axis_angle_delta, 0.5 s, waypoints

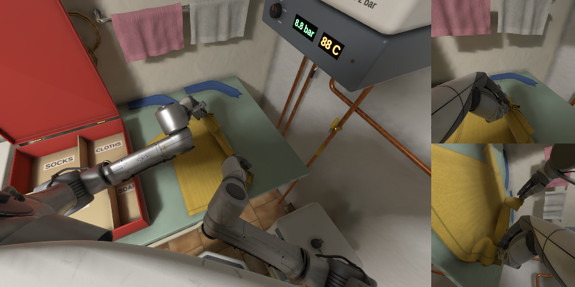R 451 1 79, 45 -52 -73, 78 63 3, 0, tips 18 47 131, 24 62 135, 6 62 134, -11 59 131. L 636 199 121, 38 -44 -82, -80 -59 -5, 0, tips 18 -49 132, 25 -62 136, 6 -55 133, -11 -55 131. Base. Head 14 54. Camera 125 20 688, 56 14 -82, 25 -97 0

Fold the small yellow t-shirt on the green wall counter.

right position: 0.0 0.0 0.8; rotation: -0.78 -0.63 0.00 17.6; thumb: 0.0 1.0 -0.4; index: -0.1 -1.0 -0.4; middle: 0.0 -0.5 -0.2; ring: 0.0 0.1 0.0
left position: -0.6 0.7 -0.4; rotation: -0.85 -0.49 0.20 12.1; thumb: 0.1 -1.4 -0.6; index: -0.2 1.3 -0.5; middle: 0.0 0.1 -0.1; ring: 0.0 0.0 0.0
base: 0.0 0.0 -0.1
